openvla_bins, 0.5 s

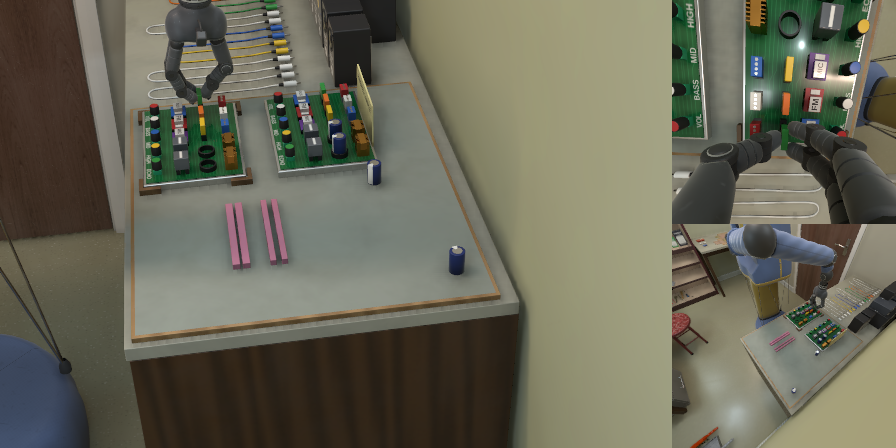R -258 -254 2112, -3 81 59, -99 7 -15, 4, tips 0 -13 176, 15 14 178, -15 13 178. Base. Camera 1112, -3 -81 -59

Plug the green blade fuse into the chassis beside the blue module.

128 133 132 128 126 127 0 128 128 128 128 128 128 128 128 128 128 128 128
